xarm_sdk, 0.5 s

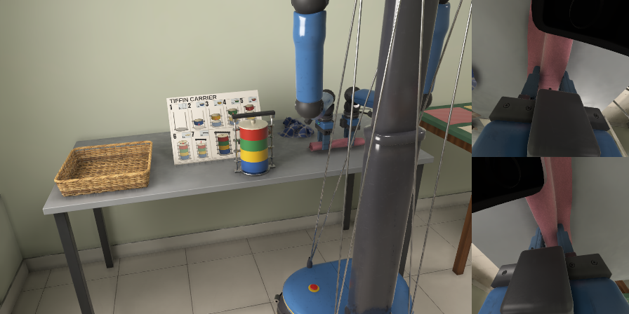R 377 -124 28, -1 0 -100, 100 -2 -1, 28. L 377 5 28, 0 0 -100, -100 1 0, 41. Base. Camera -1108 702 715, 89 -17 -42, -21 -98 -4
right.set_servo_cartesian([376.9, -124.0, 27.5, -179.7, -0.1, 89.1])
right.set_gripper_position(253)
left.set_servo_cartesian([376.8, 4.9, 27.9, -179.8, 0.1, -90.3])
left.set_gripper_position(373)
base.move(0.0, 0.0, 0.0)

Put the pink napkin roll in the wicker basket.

right.set_servo_cartesian([367.8, -123.9, 68.2, -179.7, -0.1, 89.1])
right.set_gripper_position(237)
left.set_servo_cartesian([367.5, 4.5, 68.0, -179.8, 0.2, -90.3])
left.set_gripper_position(355)
base.move(0.0, 0.1, 0.0)
